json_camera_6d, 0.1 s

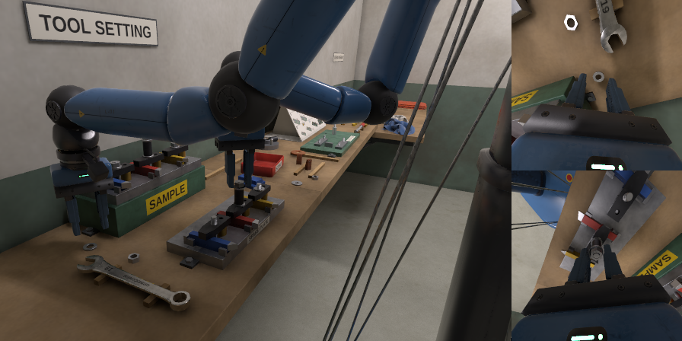R -36 20 718, -2 94 33, -96 7 -27, 27. L -319 103 647, -3 94 34, -83 16 -53, 38. Base. Camera 375, 3 -94 -33
{"right": {"position": [-0.036, 0.020, 0.718], "rotation": [0.273, 0.325, -0.905, -0.962, 0.068, -0.266], "gripper": 0.027}, "left": {"position": [-0.319, 0.103, 0.647], "rotation": [0.550, 0.294, -0.781, -0.834, 0.164, -0.526], "gripper": 0.038}, "base": [0.000, 0.000, 0.000]}

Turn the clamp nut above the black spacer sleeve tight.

{"right": {"position": [-0.036, 0.020, 0.718], "rotation": [0.702, 0.252, -0.666, -0.711, 0.216, -0.669], "gripper": 0.027}, "left": {"position": [-0.319, 0.103, 0.647], "rotation": [0.550, 0.294, -0.781, -0.834, 0.164, -0.526], "gripper": 0.038}, "base": [0.000, 0.000, 0.000]}
